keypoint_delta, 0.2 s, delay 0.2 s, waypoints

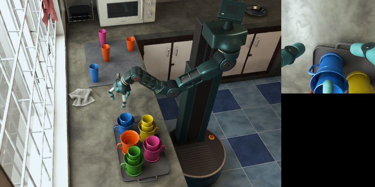R -102 1190 1180, -10 99 1, 97 10 -21, 79, tips 0 -49 152, 41 24 153, -41 24 153. Base. Camera 1375, 1 69 72, 100 -1 0

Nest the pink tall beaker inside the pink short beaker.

R464501614497495532491504490t500500500i501501500m499501500 B500500500
